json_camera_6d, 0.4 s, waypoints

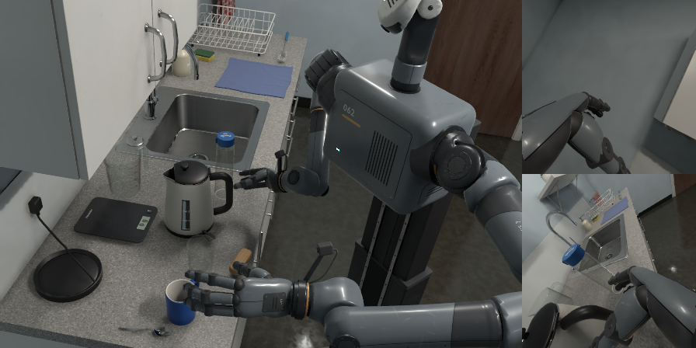R -62 22 1634, -96 22 18, 13 -22 97, 96, tips 17 -16 120, 29 107 123, 6 108 124, -18 107 121. L -78 175 935, -78 -20 60, 62 -9 78, 96, tips 17 13 122, 29 -106 123, 6 -107 125, -18 -107 121. Camera 1162, 8 -80 -60
{"right": {"position": [-0.062, 0.022, 1.634], "rotation": [-0.251, -0.951, -0.178, 0.133, -0.216, 0.967], "gripper": 0.096, "thumb": [0.017, -0.016, 0.120], "index": [0.029, 0.107, 0.123], "middle": [0.006, 0.108, 0.124], "ring": [-0.018, 0.107, 0.121]}, "left": {"position": [-0.078, 0.175, 0.935], "rotation": [0.099, -0.977, -0.190, 0.624, -0.088, 0.777], "gripper": 0.096, "thumb": [0.017, 0.013, 0.122], "index": [0.029, -0.106, 0.123], "middle": [0.006, -0.107, 0.125], "ring": [-0.018, -0.107, 0.121]}}

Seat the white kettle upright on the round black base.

{"right": {"position": [-0.061, 0.020, 1.644], "rotation": [-0.240, -0.914, -0.326, 0.049, -0.346, 0.937], "gripper": 0.093, "thumb": [0.017, -0.003, 0.123], "index": [0.029, 0.100, 0.125], "middle": [0.006, 0.104, 0.125], "ring": [-0.018, 0.107, 0.121]}, "left": {"position": [-0.078, 0.174, 0.935], "rotation": [0.099, -0.977, -0.190, 0.623, -0.088, 0.777], "gripper": 0.096, "thumb": [0.017, 0.013, 0.122], "index": [0.029, -0.106, 0.124], "middle": [0.006, -0.107, 0.125], "ring": [-0.018, -0.107, 0.121]}}
